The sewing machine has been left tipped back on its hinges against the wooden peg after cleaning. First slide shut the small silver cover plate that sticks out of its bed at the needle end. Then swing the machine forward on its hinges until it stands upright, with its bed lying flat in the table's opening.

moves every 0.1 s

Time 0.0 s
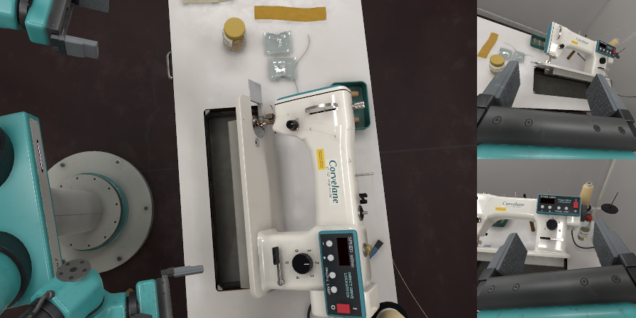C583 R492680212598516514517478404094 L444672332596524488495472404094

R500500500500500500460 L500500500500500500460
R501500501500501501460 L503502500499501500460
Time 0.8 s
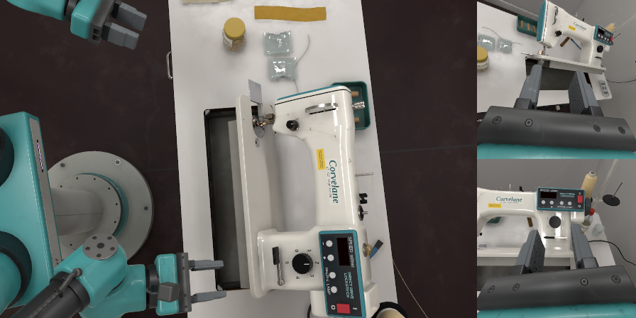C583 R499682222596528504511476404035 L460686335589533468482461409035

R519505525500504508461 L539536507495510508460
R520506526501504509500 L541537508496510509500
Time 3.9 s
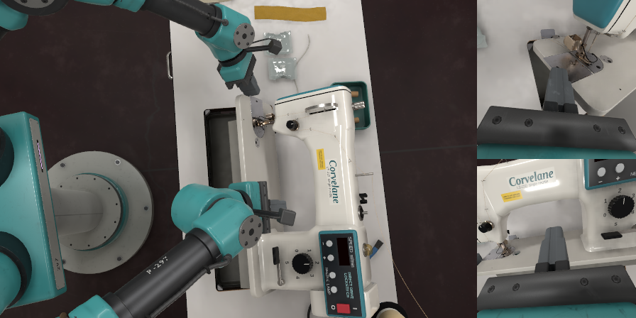C583 R526700253571571506508500400000 L514745323542573446477451416000

L500501494
hold
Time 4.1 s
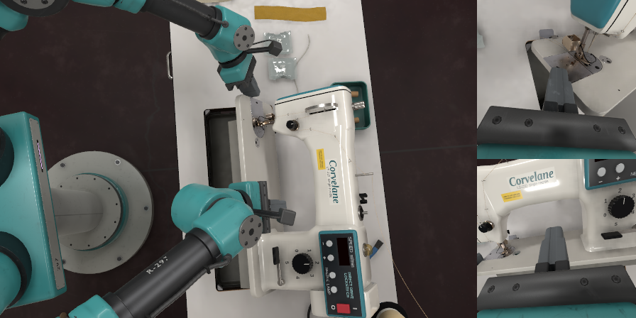C583 R526700253571571506508500400000 L514745322542573446477451416000

hold
R500509500 L501497501499500500500
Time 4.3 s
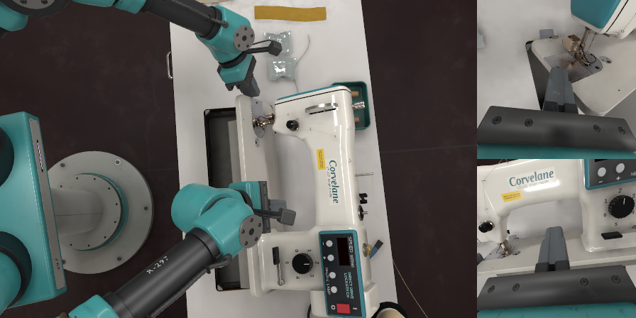C583 R526701253571571506508500400000 L514745322542573446477452416000

R500520501 L503491505498500499500
R499532501 L507481508497499497500
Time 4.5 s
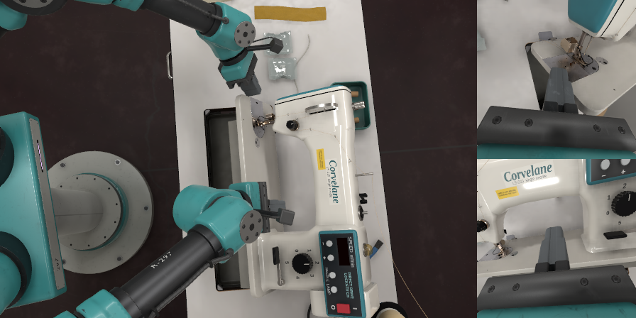C583 R526706253571571506508500400000 L515743323543572445476450416000

R498541501500500501500 L508474507496499496500
R495544501 L506473494496499496500
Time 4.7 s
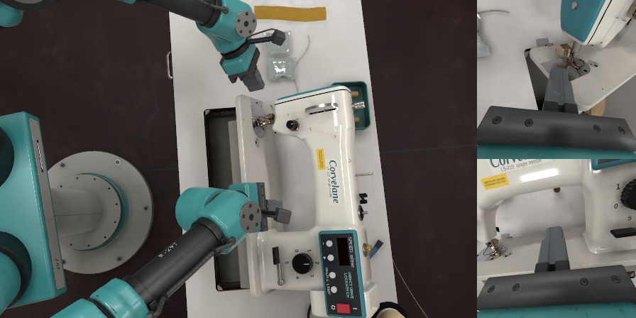C583 R525716254570571506508500400000 L517737325546569444476449418000

R492542501 L503476481496499495500
R490534501 L497486473496499495500
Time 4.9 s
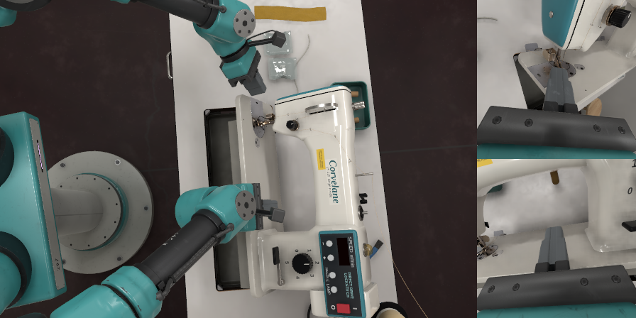C583 R523724254570571506508500400000 L517732319549565442474447419000

R489526501 L493494474496500496500
R490517500500500501500 L492500481497500497500
